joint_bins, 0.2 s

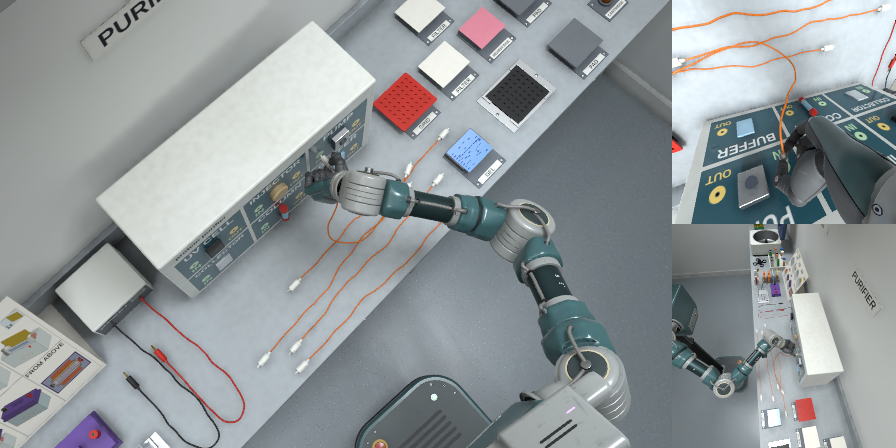R joints 52 31 -47 93 33 -82 -89, 679 -162 198, 79 -45 -42, -7 61 -79, 2, tips 18 34 107, 18 58 109, 6 45 63, -10 43 56, -22 42 51. Torso joints 795. Base. Camera 292 161 1483, 20 -19 -96, -66 -76 1

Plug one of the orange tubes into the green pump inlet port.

129 127 128 125 128 129 127 0 128 128 128 128 128 128 128 128 128 128 128 128 128 128 128 128 128 128 128
